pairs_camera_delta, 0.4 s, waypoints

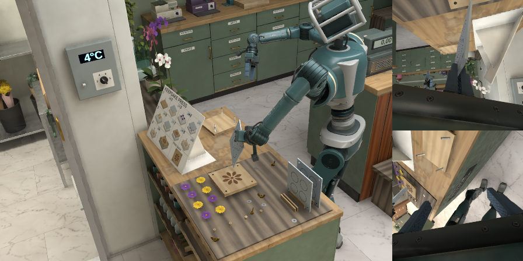R 298 -305 2216, -11 99 -1, 35 4 94, 110. L 196 33 1697, -20 6 98, -98 -10 -19, 3. Base. Camera 2034, -9 -84 -54

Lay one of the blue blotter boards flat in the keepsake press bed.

R: position x=+0 y=+0 z=+0 | L: position x=-55 y=-67 z=+119 rotation rx=-0.6 ry=-6.0 rz=+12.7 grip=-3 | base forward=+0 left=+0 turn_left=+0.0
